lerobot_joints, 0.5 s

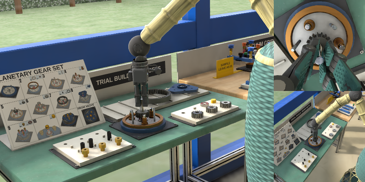R joints 144 15 20 105 -32 -47 1, 730 -163 111, 1 1 -100, -50 87 0, 12. Torso joints 560. Camera -224 1076 615, 59 -75 -28, -79 -61 -6
{"j1.pos": 143.6, "j2.pos": 14.8, "j3.pos": 19.9, "j4.pos": 105.2, "j5.pos": -32.2, "j6.pos": -47.1, "j7.pos": 1.4, "grip.pos": 11, "t1.pos": 559.6}

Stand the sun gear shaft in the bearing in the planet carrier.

{"j1.pos": 142.7, "j2.pos": 14.9, "j3.pos": 19.8, "j4.pos": 105.2, "j5.pos": -32.2, "j6.pos": -46.2, "j7.pos": 1.3, "grip.pos": 0, "t1.pos": 559.8}
